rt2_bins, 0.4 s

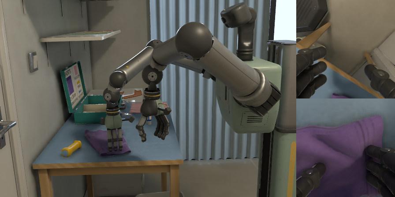R 602 -97 809, -1 0 -100, -16 99 0, 57, tips 0 -38 146, 23 37 147, 0 37 147, -23 37 147. L 432 129 932, 3 0 -100, 82 57 3, 54, tips 0 37 145, 23 -35 147, 0 -35 147, -23 -35 147. Base. Camera 439 1238 1352, 0 -97 -24, -100 0 -3

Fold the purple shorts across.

0 128 128 126 128 128 128 139 128 128 128 128 128 128 128 128 128 128 128 128 128 128 128 128 128 128 147 128 128 128 128 128 128 128 128 128 128 128 128 128 128 128
